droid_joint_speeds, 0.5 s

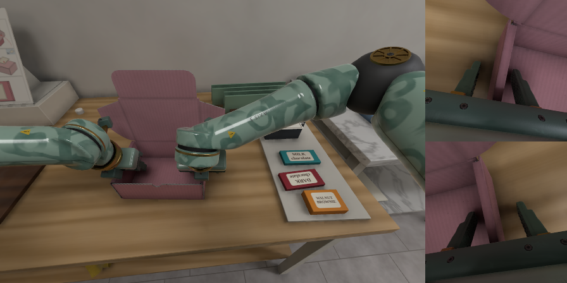R joints 117 14 -111 111 -139 92 -96, 527 -36 820, 43 -6 -90, -16 -99 0, 66. L joints 122 43 -120 119 82 -68 95, 564 171 821, 44 -7 -90, -16 -99 0, 50. Torso joints 184. Base. Head -8 44. Camera 227 -19 1221, 71 -10 -69, -14 -99 0

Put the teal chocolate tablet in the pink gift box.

[0.34, 0.10, 0.26, 0.33, 0.32, 0.27, 0.03, 0.40, 0.29, 0.17, 0.05, 0.32, 0.22, -0.21, 0.11, 0.54, 0.000, 0.000, 0.000, 0.000, 0.00, 0.00]
